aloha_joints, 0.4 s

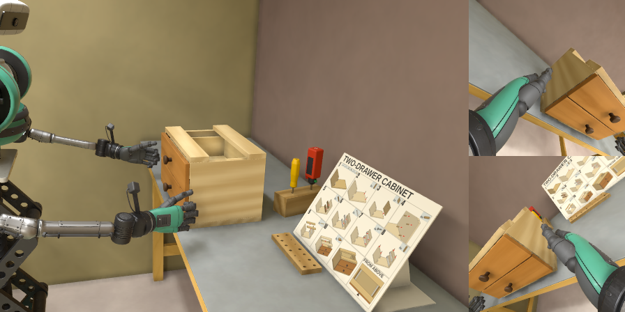R joints -2 43 -9 91 138 -25 -15, 524 -249 112, 34 93 -15, 94 -34 0, 0, tips 64 96 79, 23 80 105, 4 85 111, -13 79 106, -32 68 91. L joints -1 41 -10 88 139 -27 -18, 524 246 93, 33 -93 -15, -94 -34 1, 0, tips 64 -96 80, 23 -80 105, 5 -84 111, -13 -78 105, -31 -68 91. Torso joints 325. Base. Camera 261 -1432 646, 33 89 -30, 94 -33 5
[-0.019, 0.715, -0.172, 1.532, 2.430, -0.475, -0.322, 0.00, 0.064, -0.096, 0.080, 0.023, -0.080, 0.105, 0.005, -0.084, 0.111, -0.013, -0.078, 0.105, -0.031, -0.068, 0.091, -0.042, 0.750, -0.150, 1.595, 2.410, -0.442, -0.262, 0.00, 0.064, 0.096, 0.079, 0.023, 0.080, 0.105, 0.004, 0.085, 0.111, -0.013, 0.079, 0.106, -0.032, 0.068, 0.091, 0.325, 0.000, 0.000, 0.000]

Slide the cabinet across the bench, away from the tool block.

[0.002, 0.711, -0.187, 1.509, 2.426, -0.476, -0.318, 0.00, 0.065, -0.096, 0.080, 0.023, -0.080, 0.105, 0.005, -0.085, 0.112, -0.014, -0.077, 0.105, -0.031, -0.068, 0.091, -0.019, 0.747, -0.166, 1.573, 2.406, -0.443, -0.258, 0.00, 0.064, 0.096, 0.079, 0.023, 0.081, 0.105, 0.004, 0.084, 0.111, -0.013, 0.079, 0.106, -0.032, 0.068, 0.091, 0.325, -0.078, 0.000, 0.000]
